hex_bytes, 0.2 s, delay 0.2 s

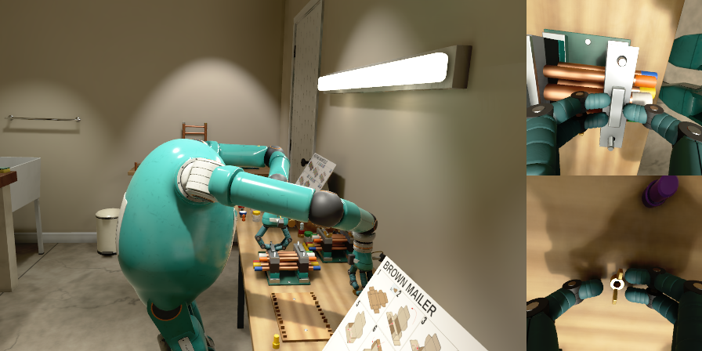R 328 599 1190, -1 100 0, 25 0 -97, 22, tips 0 -20 129, 12 19 130, -12 19 130. L 52 512 1316, -3 100 -3, -99 -3 -17, 14, tips 0 18 130, 12 -12 131, -12 -14 130. Base. Camera 607, 1 19 98, 100 -3 0

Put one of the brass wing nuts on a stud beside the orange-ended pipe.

800800805800800800D438008008008008008008008008007BC7D17148007FF81CB6D80081280C8007EB8058007EC806800800800
